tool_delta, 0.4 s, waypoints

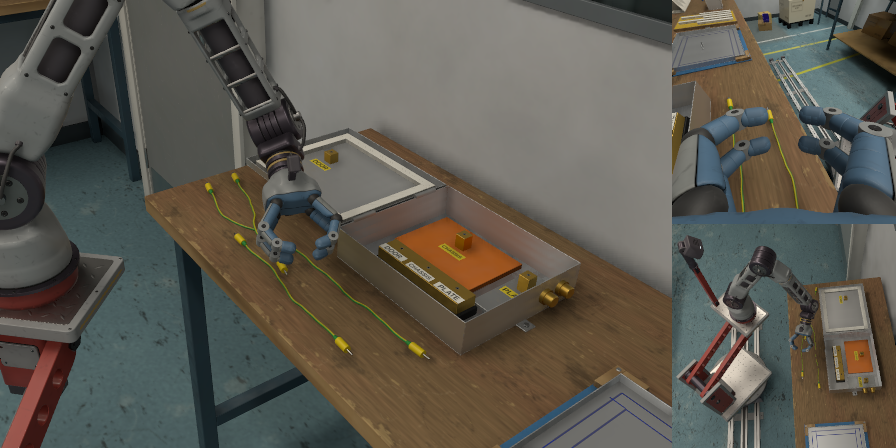R -35 641 914, 24 49 -84, -96 0 -28, 30, tips 18 -23 131, 18 23 131, -18 23 131, -18 -23 131. Base. Camera 758, 1 54 84, 100 -2 0

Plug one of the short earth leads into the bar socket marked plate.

R490464575533510486500i500499501m500499501r500500500 B500500500
